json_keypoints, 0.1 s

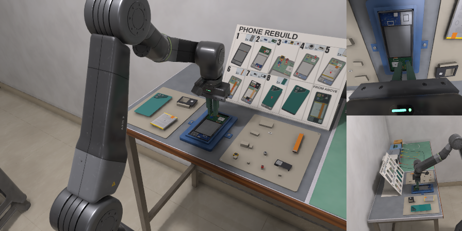R 610 -19 45, 11 1 -99, -3 100 0, 11. Base. Camera -126 -405 602, 65 50 -57, 58 -82 -6
{"arm": {"points": [596.3, -19.6, 164.6, 610.4, -34.2, 45.4, 609.5, -3.5, 45.4]}, "base": [0.0, 0.0, 0.000]}

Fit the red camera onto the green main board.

{"arm": {"points": [560.3, -45.0, 170.3, 593.5, -60.7, 54.9, 591.3, -27.5, 54.5]}, "base": [0.0, -0.1, 0.000]}
